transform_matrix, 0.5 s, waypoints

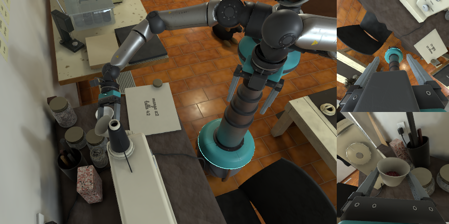R 530 -423 148, 84 43 -34, 20 -81 -54, 71. L 400 -17 395, 0 0 -100, 0 -100 0, 80. Camera 844 -44 895, -53 -24 -82, -44 90 2
right matrix: 0.511 0.202 0.836 0.530 -0.387 -0.814 0.433 -0.423 0.768 -0.544 -0.338 0.148; gripper: 0.071
left matrix: 1.000 0.000 0.000 0.400 0.000 -1.000 0.000 -0.017 0.000 0.000 -1.000 0.395; gripper: 0.080

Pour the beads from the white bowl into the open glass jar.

right matrix: 0.512 0.082 0.855 0.556 -0.526 -0.757 0.387 -0.411 0.679 -0.648 -0.345 0.151; gripper: 0.059
left matrix: 1.000 0.000 -0.001 0.400 0.000 -1.000 0.000 -0.017 -0.001 0.000 -1.000 0.395
